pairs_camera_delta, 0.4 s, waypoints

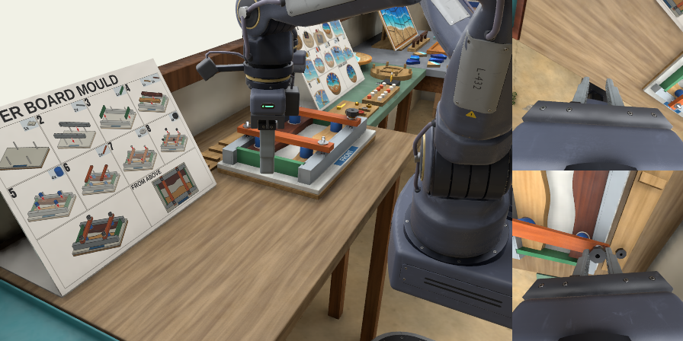R 70 -194 1289, 0 89 45, -99 -7 15, 29. L 17 -16 750, 0 89 45, 2 -45 89, 31. Base. Camera 515, 0 -89 -45

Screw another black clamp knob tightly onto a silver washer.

R: position x=+0 y=-1 z=+0 rotation rx=-0.1 ry=+45.2 rz=+22.7 grip=-29 | L: position x=+0 y=+0 z=+0 | base forward=+0 left=+0 turn_left=+0.0
